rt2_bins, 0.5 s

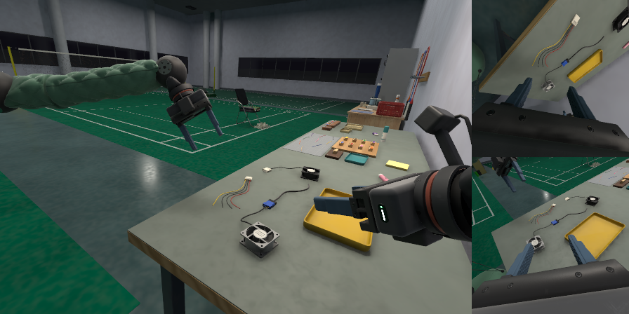R 688 -363 160, 41 78 -47, 90 -42 8, 69. L 737 12 163, 10 -61 -79, 64 -57 52, 70. Camera 347 -435 327, 71 61 -34, 67 -74 6

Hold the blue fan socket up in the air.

0 153 146 118 98 132 150 128 140 67 107 186 95 94 121
